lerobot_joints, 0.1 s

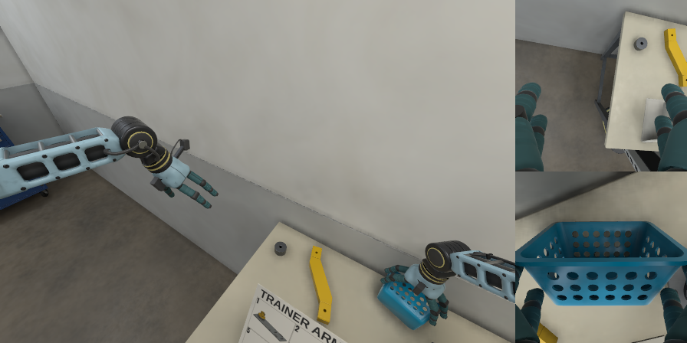R joints 76 45 -117 63 97 -51 150, 519 -364 96, 2 -1 -100, -66 -75 0, 112, tips 19 -79 123, 19 81 122, -19 71 128, -19 -69 129. L joints 110 70 -110 105 -83 65 -69, 525 291 378, 31 -21 -93, -25 -96 14, 112, tips 19 66 131, 19 -66 131, -19 -66 131, -19 66 131. Torso joints 926. Base. Head 12 38. Camera 139 19 790, 77 17 -61, 22 -98 0
{"right_j1.pos": 75.9, "right_j2.pos": 44.9, "right_j3.pos": -117.2, "right_j4.pos": 63.5, "right_j5.pos": 96.8, "right_j6.pos": -51.4, "right_j7.pos": 150.1, "right_grip.pos": 100, "right_thumb_x.pos": 18.6, "right_thumb_y.pos": -78.6, "right_thumb_z.pos": 123.0, "right_index_x.pos": 18.6, "right_index_y.pos": 80.9, "right_index_z.pos": 121.5, "right_middle_x.pos": -18.6, "right_middle_y.pos": 70.7, "right_middle_z.pos": 128.1, "right_ring_x.pos": -18.6, "right_ring_y.pos": -69.3, "right_ring_z.pos": 128.9, "left_j1.pos": 110.3, "left_j2.pos": 69.6, "left_j3.pos": -110.4, "left_j4.pos": 105.0, "left_j5.pos": -83.3, "left_j6.pos": 65.0, "left_j7.pos": -69.3, "left_grip.pos": 100, "left_thumb_x.pos": 18.6, "left_thumb_y.pos": 66.1, "left_thumb_z.pos": 131.0, "left_index_x.pos": 18.6, "left_index_y.pos": -66.1, "left_index_z.pos": 131.0, "left_middle_x.pos": -18.6, "left_middle_y.pos": -66.1, "left_middle_z.pos": 131.0, "left_ring_x.pos": -18.6, "left_ring_y.pos": 66.1, "left_ring_z.pos": 131.0, "t1.pos": 926.1, "forward.pos": 0.0, "left.pos": 0.0, "turn_left.pos": 0.0, "pan.pos": 12.5, "tilt.pos": 37.5}

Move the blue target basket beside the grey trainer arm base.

{"right_j1.pos": 75.7, "right_j2.pos": 44.7, "right_j3.pos": -117.1, "right_j4.pos": 63.2, "right_j5.pos": 97.0, "right_j6.pos": -51.4, "right_j7.pos": 149.9, "right_grip.pos": 100, "right_thumb_x.pos": 18.6, "right_thumb_y.pos": -60.6, "right_thumb_z.pos": 131.0, "right_index_x.pos": 18.6, "right_index_y.pos": 52.9, "right_index_z.pos": 132.5, "right_middle_x.pos": -18.6, "right_middle_y.pos": 45.7, "right_middle_z.pos": 135.1, "right_ring_x.pos": -18.6, "right_ring_y.pos": -45.3, "right_ring_z.pos": 134.9, "left_j1.pos": 110.3, "left_j2.pos": 69.5, "left_j3.pos": -110.4, "left_j4.pos": 104.9, "left_j5.pos": -83.3, "left_j6.pos": 65.0, "left_j7.pos": -69.3, "left_grip.pos": 100, "left_thumb_x.pos": 18.6, "left_thumb_y.pos": 66.1, "left_thumb_z.pos": 131.0, "left_index_x.pos": 18.6, "left_index_y.pos": -66.1, "left_index_z.pos": 131.0, "left_middle_x.pos": -18.6, "left_middle_y.pos": -66.1, "left_middle_z.pos": 131.0, "left_ring_x.pos": -18.6, "left_ring_y.pos": 66.1, "left_ring_z.pos": 131.0, "t1.pos": 926.0, "forward.pos": -0.1, "left.pos": 0.1, "turn_left.pos": 0.0, "pan.pos": 12.5, "tilt.pos": 37.5}
